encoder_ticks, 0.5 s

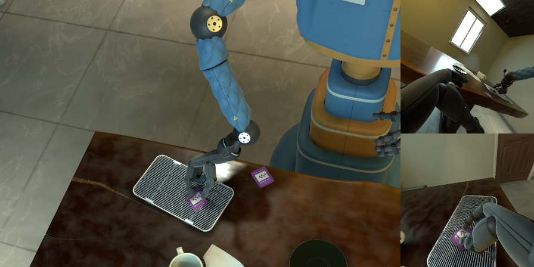R joints 73 27 -128 70 35 -66 -156, 583 -355 819, 71 -1 -71, -20 -96 -19, 8, tips 17 29 124, 25 63 125, 6 44 75, -13 40 66. L joints -18 34 -42 94 19 28 65, 271 83 833, 21 -94 -27, -97 -16 -19, 96, tips 17 13 122, 29 -106 123, 6 -107 125, -18 -107 121. Torso joints 463. Camera 1322 15 2271, -52 -24 -82, -30 95 -9
2879,2358,587,2848,2448,1297,278,8,17,29,124,25,63,125,6,44,75,-13,40,66,1847,2431,1573,3116,2269,2361,2785,96,17,13,122,29,-106,123,6,-107,125,-18,-107,121,463

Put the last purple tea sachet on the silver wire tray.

2880,2358,587,2852,2447,1293,280,8,17,30,124,25,63,125,6,44,74,-13,40,66,1847,2431,1573,3116,2269,2361,2785,96,17,13,122,29,-106,124,6,-107,125,-18,-107,121,463
